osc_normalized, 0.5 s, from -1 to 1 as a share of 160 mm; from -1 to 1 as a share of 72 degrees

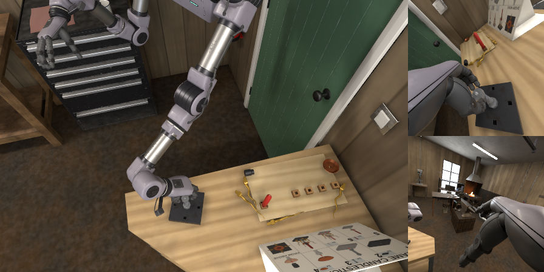R 503 -147 487, 22 52 -83, 88 26 40, 96, tips 15 -12 123, 26 105 124, 5 106 125, -16 106 122, -40 102 103. L 475 393 125, 0 0 -100, 91 -42 0, 37, tips 15 -21 124, 23 -73 125, 5 -73 125, -11 -40 66, -27 -38 59. Base. Camera 633 677 1100, -35 -38 -85, -72 70 -1

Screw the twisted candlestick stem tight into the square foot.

[0.000, 0.000, 0.000, 0.000, 0.000, 0.000, -1.00, 0.000, 0.000, 0.000, 0.000, 0.000, 0.000, 0.000, 0.000, 0.000, 0.000, 0.000, 0.000, 0.000, 0.000, 0.000, 0.000, 0.000, 0.000, 0.000, 0.000, 0.000, 0.48, 0.000, -0.039, 0.000, -0.001, 0.048, 0.000, 0.000, 0.042, 0.000, 0.000, 0.000, 0.000, 0.000, 0.000, 0.000, 0.000, 0.000, 0.000]
